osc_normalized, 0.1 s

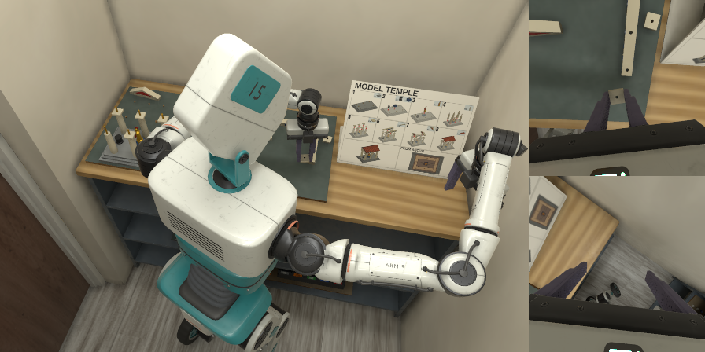R 442 -492 1118, 7 -6 -100, -65 -76 0, 128. L 470 5 950, 3 -2 -100, 60 -80 4, 30. Base. Camera -369 -391 2030, 51 34 -79, 57 -82 2

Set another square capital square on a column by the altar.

[0.000, 0.000, 0.000, 0.000, 0.000, 0.000, -1.00, -0.070, 0.125, 0.130, -0.020, -0.027, -0.018, 0.70, 0.000, 0.000, 0.000]
